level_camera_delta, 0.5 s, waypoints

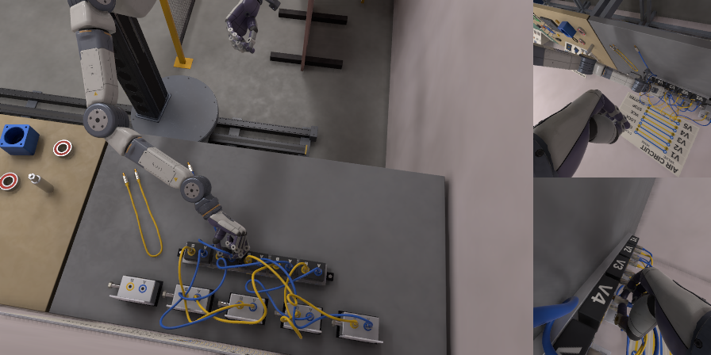R -109 1116 216, -5 37 -93, 100 3 -4, 1, tips 16 36 106, 18 58 109, 6 46 63, -10 43 56, -22 42 51. L -50 851 729, 28 -4 -96, 82 -50 26, 0, tips 12 -51 120, 19 -47 124, 3 -52 125, -13 -51 122, -28 -53 109. Base. Camera 1184, -1 92 38, 100 1 0

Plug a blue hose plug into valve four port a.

R498519499501500501499t505521487i505479485m500500500r500500500l499500499 L501501497500500500501t507484491i500511494m502509496r500499500l500500500 B500500500
